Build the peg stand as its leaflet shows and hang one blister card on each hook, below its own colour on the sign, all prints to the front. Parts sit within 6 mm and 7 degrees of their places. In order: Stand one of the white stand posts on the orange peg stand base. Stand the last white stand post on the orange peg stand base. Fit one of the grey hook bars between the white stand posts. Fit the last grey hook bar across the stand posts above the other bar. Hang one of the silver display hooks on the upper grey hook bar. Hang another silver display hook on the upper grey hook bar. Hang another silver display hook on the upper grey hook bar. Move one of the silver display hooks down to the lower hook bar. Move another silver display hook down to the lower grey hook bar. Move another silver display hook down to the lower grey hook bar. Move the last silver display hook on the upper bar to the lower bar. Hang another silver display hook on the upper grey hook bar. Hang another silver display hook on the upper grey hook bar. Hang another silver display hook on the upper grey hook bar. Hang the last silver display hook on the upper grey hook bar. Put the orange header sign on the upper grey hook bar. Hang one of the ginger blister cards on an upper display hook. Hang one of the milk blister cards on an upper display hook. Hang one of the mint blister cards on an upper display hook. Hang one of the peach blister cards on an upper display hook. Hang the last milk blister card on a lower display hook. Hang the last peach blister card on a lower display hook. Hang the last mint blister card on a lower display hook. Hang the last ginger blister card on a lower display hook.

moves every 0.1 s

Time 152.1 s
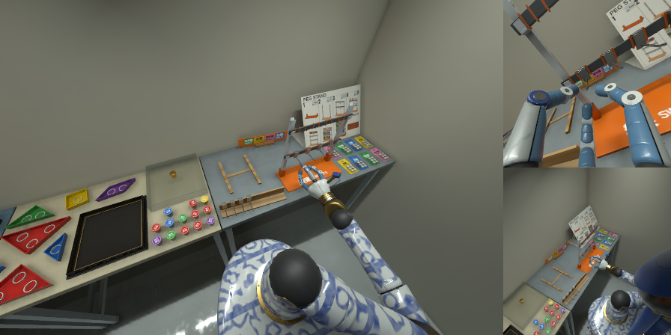C548 R556651386466497594550584521029t500477646i519511647m480511647e594648247 E478548

R500500500517501452500
R500500500518501453500
R499500500518501453500
R500501500518501453500
R500500500518501453500
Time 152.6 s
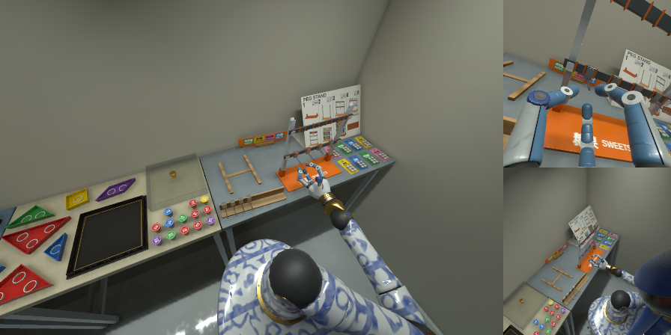C548 R556651386466496594594505534029t500477646i519511647m480511647e593650247 E478548

R500500500517501453500
R500500500517501452500
R500501500518501452500
R500500500518501453500
R500500500518501453500
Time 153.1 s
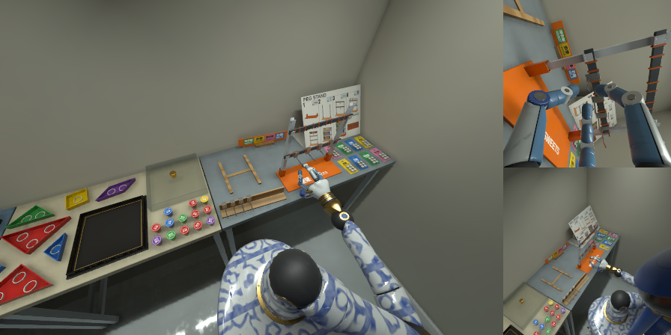C548 R556651386466497594559421518029t500477646i519511647m480511647e592652246 E478548

R500500500518501453500
R500500500517501453500
R500500500517501453500
R500500500518501453500e496507500
R500500500518501453500
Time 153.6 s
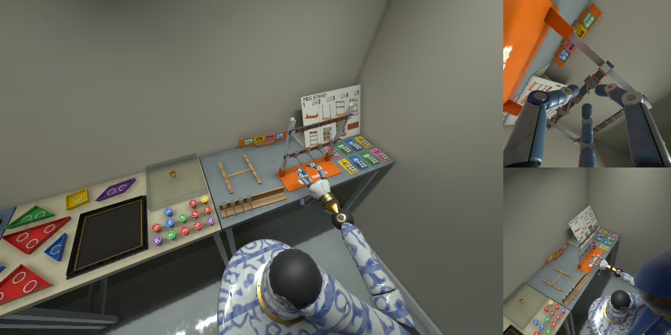C548 R556651386466497594484402491029t500477646i519511647m480511647e589656246 E478548

R500500500518501452500e500500500
R500500500517501454500e502497500
R500500500514501462500e501497500
R499500500509500473500e504493500
R498500497500499484500
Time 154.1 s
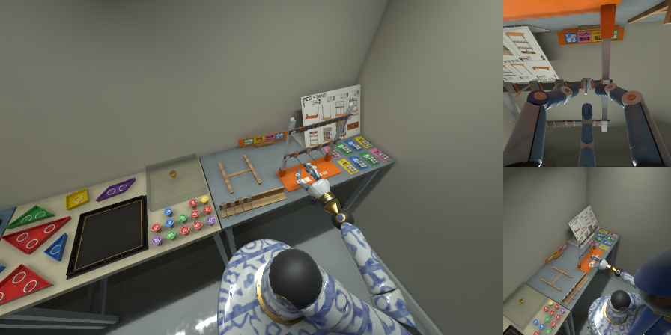C548 R556651386466498594423444470029t500477646i519511647m480511647e590656246 E478548

R497499495492498491500
R496498493486497494500
R495498492483496494500
R494498493482495493500
R493499494483495492500
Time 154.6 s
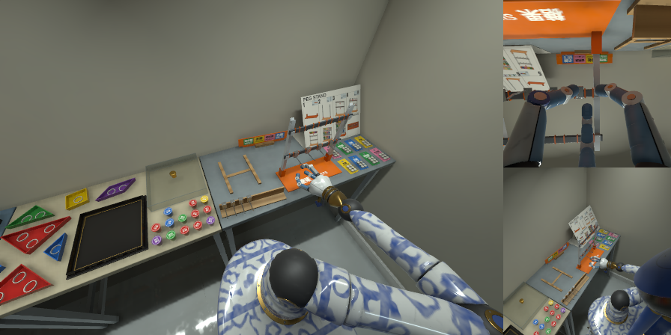C548 R553652382461528587416450479029t500477646i519511647m480511647e601613252 E478548

R493499495483496491500
R493499495483496491500
R492499496483495490500e483440526
R491500497484495490500e480445528
R490500498484495489500e476450530
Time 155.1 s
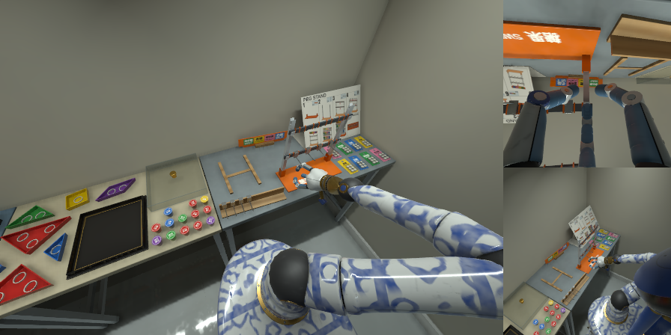C548 R549653379462560571410459485029t500477646i519511647m480511647e594578265 E478548

R489500499485495488500e473455531
R488501500486495488500e470458533
R487502501486495487500
R485503502486495486500
R483503503487495486500
